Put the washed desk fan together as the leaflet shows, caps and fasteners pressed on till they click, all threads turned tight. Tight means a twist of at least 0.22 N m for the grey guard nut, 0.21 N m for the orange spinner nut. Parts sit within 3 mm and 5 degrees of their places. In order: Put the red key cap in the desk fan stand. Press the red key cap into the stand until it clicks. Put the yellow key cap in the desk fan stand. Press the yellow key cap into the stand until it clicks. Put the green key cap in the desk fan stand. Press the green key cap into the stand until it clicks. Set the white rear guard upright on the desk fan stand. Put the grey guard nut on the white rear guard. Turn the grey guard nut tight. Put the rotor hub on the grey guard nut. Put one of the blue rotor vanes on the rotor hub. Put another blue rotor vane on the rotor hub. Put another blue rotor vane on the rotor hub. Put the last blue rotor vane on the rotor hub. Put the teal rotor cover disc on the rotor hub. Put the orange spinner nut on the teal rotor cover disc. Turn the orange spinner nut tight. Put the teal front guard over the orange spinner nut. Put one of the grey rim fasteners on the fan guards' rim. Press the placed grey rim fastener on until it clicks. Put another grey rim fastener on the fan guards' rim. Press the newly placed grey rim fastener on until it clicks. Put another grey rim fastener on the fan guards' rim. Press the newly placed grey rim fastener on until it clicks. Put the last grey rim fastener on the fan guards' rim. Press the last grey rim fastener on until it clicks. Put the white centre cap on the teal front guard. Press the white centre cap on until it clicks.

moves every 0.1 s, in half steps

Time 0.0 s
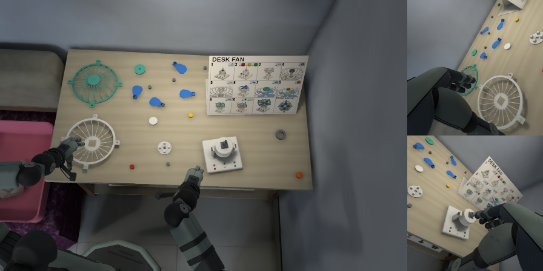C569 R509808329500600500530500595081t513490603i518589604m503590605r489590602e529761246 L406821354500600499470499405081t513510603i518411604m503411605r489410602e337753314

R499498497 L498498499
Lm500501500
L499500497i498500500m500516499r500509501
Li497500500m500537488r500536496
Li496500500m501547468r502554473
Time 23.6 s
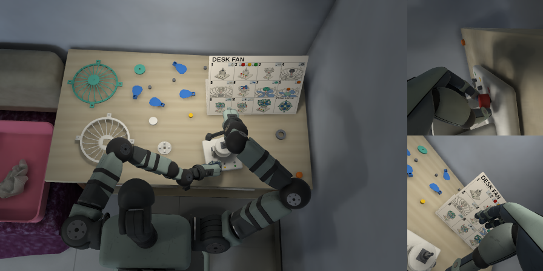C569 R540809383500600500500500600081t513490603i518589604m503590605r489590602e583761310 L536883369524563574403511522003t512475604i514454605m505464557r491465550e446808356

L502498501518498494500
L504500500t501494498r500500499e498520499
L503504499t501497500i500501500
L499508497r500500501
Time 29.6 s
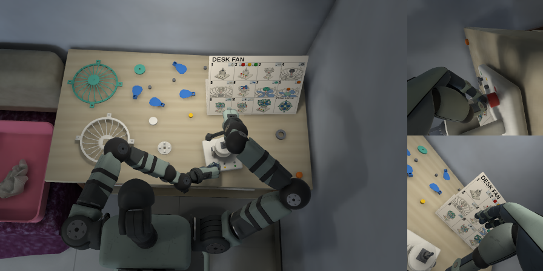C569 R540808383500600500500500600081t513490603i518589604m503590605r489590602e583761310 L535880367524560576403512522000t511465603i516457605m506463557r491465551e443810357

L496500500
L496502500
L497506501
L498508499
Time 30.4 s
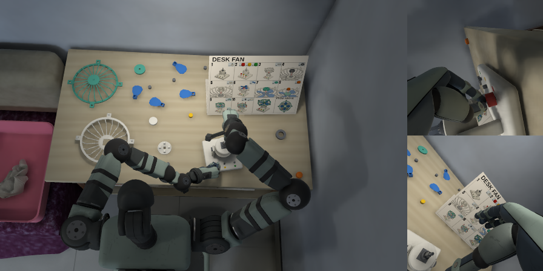C569 R540808383500600500500500600081t513490603i518589604m503590605r489590602e583761310 L535881367525560576403513521000t511465603i516457605m506463557r491465551e444811356

L497514498
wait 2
L497518498
L497522498t501498499
L496522500
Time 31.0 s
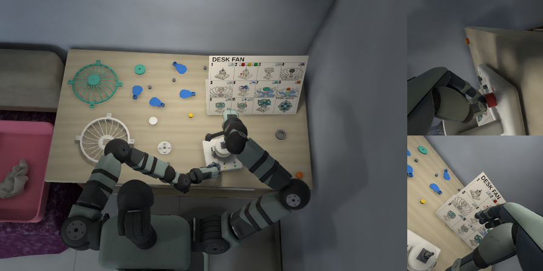C569 R540808383500600500501500600081t513490603i518589604m503590605r489590602e583761310 L535881367525559576403513521000t511466603i515458605m506463557r491465551e444811356

hold
hold
L496514500
L496506500
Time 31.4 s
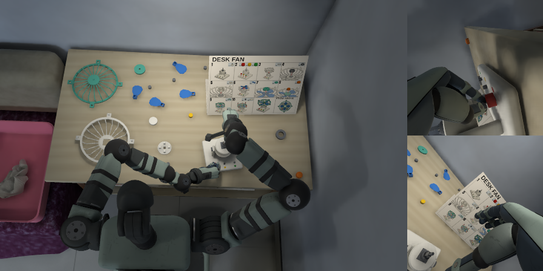C569 R540808383500600500501500600081t513490603i518589604m503590605r489590602e583761310 L535881367525559576403513521000t511466603i515458605m506463557r491465551e444811356

L496498500
L497492498
L497492498
hold
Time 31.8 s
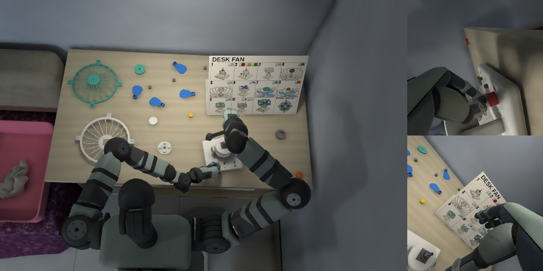C569 R540809383500600500501500600081t513490603i518589604m503590605r489590602e583761310 L535880367524560576403511522000t511466603i516458605m506463557r491465551e444809357

hold
hold
L498500496
L497502498
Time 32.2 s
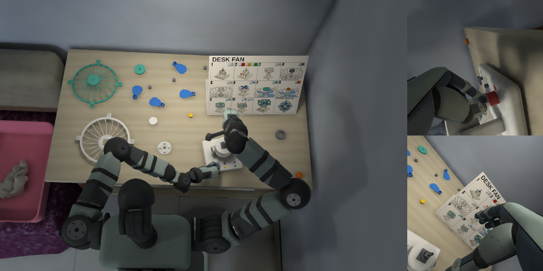C569 R540808383500600500500500600081t513490603i518589604m503590605r489590602e583761310 L535880367524561576403511522000t511466603i516458605m506463557r491465551e443809357

L497506498
L497506498
L498508496e498510499
L498512496e498514499
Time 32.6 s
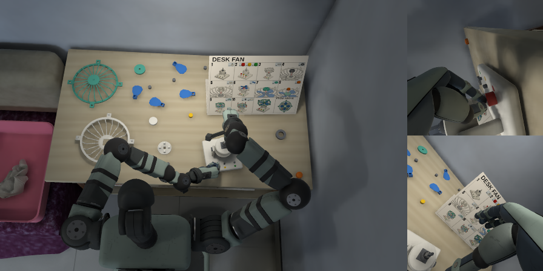C569 R540808383500600500500500600081t513490603i518589604m503590605r489590602e583761310 L535881367524560576403512521000t511466603i516458605m506463557r491465551e444810356

L497514498
L497514498
L497514498
hold
hold
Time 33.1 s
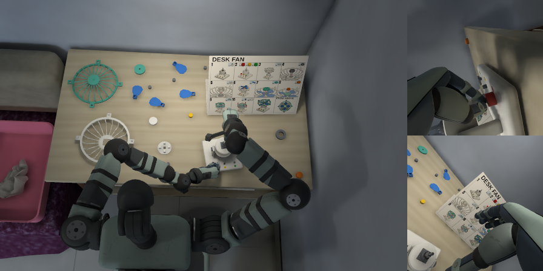C569 R540808383500600500500500600081t513490603i518589604m503590605r489590602e583761310 L535881367525560576403513521000t511466603i516458605m506463557r491465551e444811356

Rm500499500
Ri498500500m500487500r500493501
Ri497500500m500460488r500468497
Ri496500500m501454471r501447475
Ri497500500m502465461r502455458
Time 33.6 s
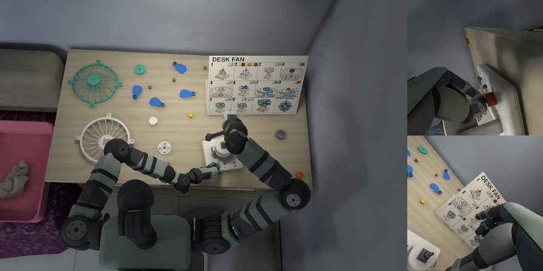C569 R540808383500600500501500600068t513490603i515589604m503552593r490556598e583761310 L535881367525560576403513521000t511466603i516458605m506463557r491465551e444811356

Rm502485469r501477462
Rr501495479
hold
Rr501500495
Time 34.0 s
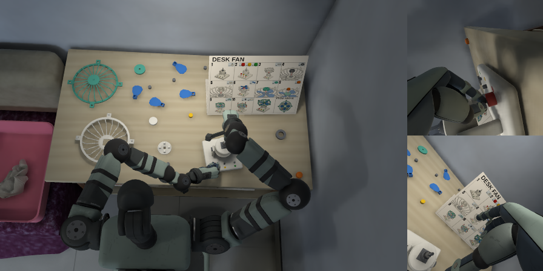C569 R540808383500600500501500600061t513490603i513589604m505537563r491533559e583761310 L535881367525560576403513521000t511466603i516458605m506463557r491465551e444811356

Rr500501496
hold
R490514508501496498500t500503501i500497501 L494504499t501501500i501499501m500500501
R477538526500486496500t500507501i499494501 L489484498498500503500t501513501i500486503m500500503r500501502
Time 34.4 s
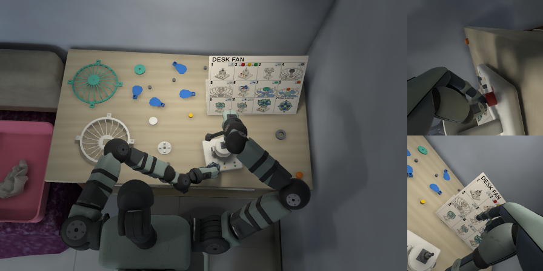C569 R540809384500600501500499600060t513490603i513588604m505537563r491534555e583761310 L534881367524560576403512521000t511466603i516457605m506463557r491465551e443811356

R463564545501476491500t500510501i500491501 L473464502494498501500t500525501i499473502m500500505r500501504
R451582557500466488500t500511500i500490500 L443446509491496499500t500527501i497472500r500501504
R442592560502456485500t500510500i500490500 L414442510488496497500i498479498e411450515
R441596562505450484500t500510500i500490500 L394440512485494498500t501509499e386448510
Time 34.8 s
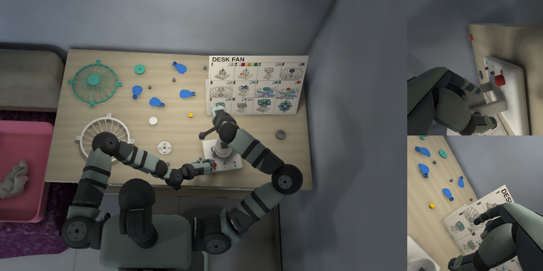C569 R531826395508600501476501597041t513503604i513576605m505537563r491534555e578764323 L524872368523565573403513519033t511492604i514431608m506463562r491466555e431802359

R443598561508446484500t500511500i500489500 L386440514482494498500t501502500i499496498e377442497
R445600562511444483500t500505500i500494500 L383440515480492497500i499499499e374438483
R446600561512444484500t500503500i500495500 L383442515477492495500e369440469
R447602559513444487500t500503500 L383444515474490496500e371444453
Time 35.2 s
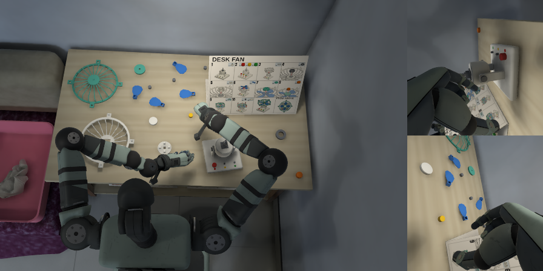C569 R520847409518598513441501580028t513511605i513566605m505537563r491534555e570773337 L499860371521574564402518511036t512494604i513427606m506463562r491466555e404790356

R447600559514448490500 L380444515475490494500t501499500i500501499
R450600558515452491500i500496500 L380444515475490494500
R458590549514460492500t501513498i501485498m500500498r500500498 L379446517475490494500
R468574537510470495500t500502500i500498500m499500500r500499500 L380446515474490493500
